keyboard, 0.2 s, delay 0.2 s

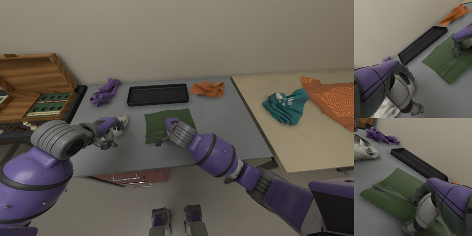R -37 525 275, -11 99 3, -21 -5 98, 43, tips 15 8 124, 21 66 126, 4 65 126, -13 62 122. L -241 438 217, 0 100 0, -1 0 -100, 60, tips 15 -9 125, 21 -84 126, 4 -84 126, -13 -85 122. Base. Head -5 55. Camera 1341, 0 82 58, 100 0 0

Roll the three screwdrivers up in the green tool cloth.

R> x18 thumb 0 12 -2 index -1 -7 -3 middle 0 -3 -2 ring 0 -1 0
